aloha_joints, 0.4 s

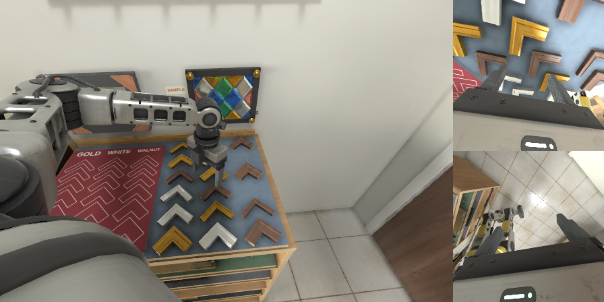R joints 29 110 -7 125 -62 98 -150, 273 -374 360, 0 0 -100, 0 -100 0, 110. L joints 68 65 -86 104 80 -82 35, 389 319 89, -10 1 -99, -9 -100 0, 84. Torso joints 427. Base. Head 35 43. Camera 108 48 546, 60 42 -68, 57 -82 0
[1.183, 1.128, -1.500, 1.810, 1.399, -1.425, 0.604, 0.76, 0.506, 1.924, -0.121, 2.175, -1.080, 1.713, -2.614, 1.00, 0.427, 0.000, 0.000, 0.000, 0.612, 0.749]

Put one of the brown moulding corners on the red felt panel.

[1.246, 0.785, -1.481, 1.410, 1.425, -1.500, 0.534, 0.76, 0.507, 1.924, -0.122, 2.175, -1.080, 1.714, -2.614, 1.00, 0.427, 0.000, 0.000, 0.000, 0.611, 0.749]
